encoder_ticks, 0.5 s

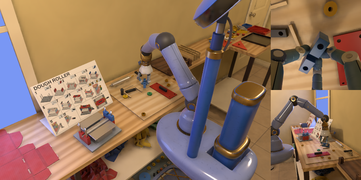R joints -13 33 -32 100 21 53 107, 523 -88 64, 0 0 -100, -70 -71 0, 14, tips 0 -20 146, 9 9 143, -8 9 143. Torso joints 517. Base. Camera -396 796 909, 62 -53 -58, -66 -75 -1
1894,2426,1679,3184,2292,2653,3265,14,0,-20,146,9,9,143,-8,9,143,517,0,0,2048

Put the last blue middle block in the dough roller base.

1779,2325,1675,3218,2231,2701,3332,0,0,-8,140,8,-1,140,-8,-2,140,517,0,0,2048
